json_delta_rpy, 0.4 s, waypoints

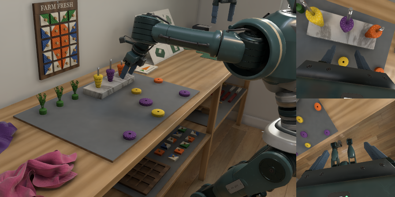R 396 -130 1143, 0 0 -100, 0 -100 0, 110. L 608 225 892, 41 14 -90, 32 -95 0, 60. Base. Camera -383 1031 1366, 66 -63 -42, -67 -74 6

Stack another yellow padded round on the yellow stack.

{"right": {"position": {"x": 0.1, "y": -0.1, "z": 0.0}}, "left": {"position": {"x": -44.6, "y": -23.8, "z": -39.8}, "rotation": {"roll": 0.0, "pitch": 0.7, "yaw": 0.0}}, "base": {"forward": -0.1, "left": -0.1, "turn_left": 0.0}}
